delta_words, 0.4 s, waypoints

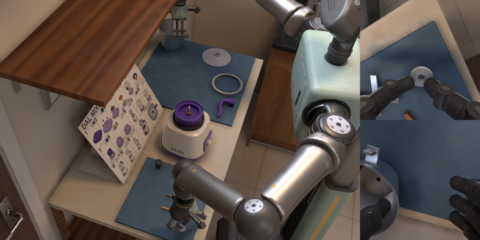R 43 1117 1590, 0 100 0, 7 0 -100, 67, tips 0 -43 145, 23 42 147, 0 42 147, -23 42 147. L 63 1241 655, -1 100 1, -80 0 -60, 10, tips 0 14 144, 23 -81 144, 0 -14 146, -23 -82 143. Base. Camera 1291, 3 74 67, 100 -5 0

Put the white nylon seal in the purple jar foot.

R right 0 close 28t500512500i500481500m500482500r500482500 L right 3 up 63 away 78 tipaway 0 close 10t500495498i500501501m500507497r500504502 B500500500
